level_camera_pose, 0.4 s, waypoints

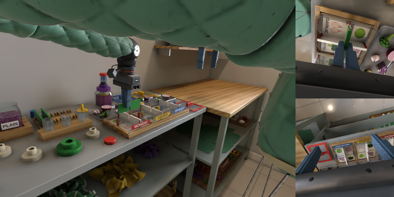R 239 55 686, 0 100 0, -69 0 -73, 110. L -73 224 645, 0 100 0, -73 0 68, 6. Base. Camera 1164, 2 29 96, 100 -6 0
R560514422500600500431500427110 L482556411500600500427500568006 B500500500

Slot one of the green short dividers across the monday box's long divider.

L482558411499600502428498569000
